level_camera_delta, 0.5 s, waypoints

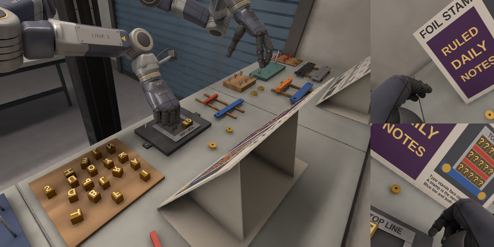R -33 378 507, 1 100 0, 66 0 -75, 14, tips 15 26 124, 15 67 125, 6 42 71, -10 40 64, -21 39 57. L 198 217 653, 0 100 0, -75 0 66, 96, tips 15 12 123, 21 -106 124, 4 -106 125, -13 -107 122, -28 -104 102. Base. Camera 1305, 3 59 81, 100 -5 0

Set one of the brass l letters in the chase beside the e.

R407501389500490500501t500500500i500500500m500502504r500500501l500501502 L499499500 B500500500
